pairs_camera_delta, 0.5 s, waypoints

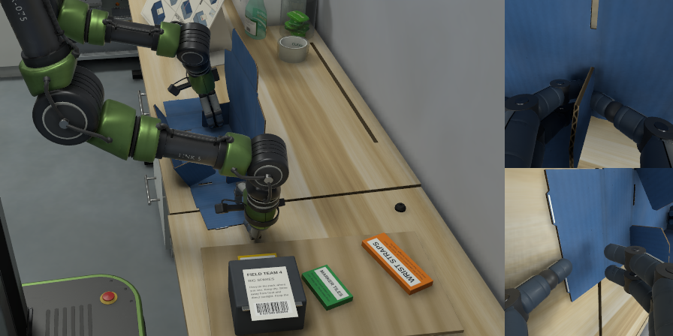R -13 87 1377, -22 13 97, -17 -98 9, 31, tips 0 -25 145, 12 23 147, -12 23 146. L -95 -116 1669, 24 85 46, -24 -41 88, 0, tips 0 8 141, 12 -6 143, -12 -5 145. Base. Camera 922, 3 -80 -60

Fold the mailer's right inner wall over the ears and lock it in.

R: position x=-1 y=-10 z=+0 rotation rx=+0.3 ry=-0.1 rz=+0.2 grip=-11 thumb thumb_x=+0 thumb_y=+1 thumb_z=+1 index index_x=+0 index_y=+0 index_z=+0 middle middle_x=+0 middle_y=+0 middle_z=+0 | L: position x=-3 y=+10 z=+6 rotation rx=+0.1 ry=+0.0 rz=+0.2 thumb thumb_x=+0 thumb_y=-20 thumb_z=-11 index index_x=+0 index_y=+18 index_z=-7 middle middle_x=+0 middle_y=+19 middle_z=-10
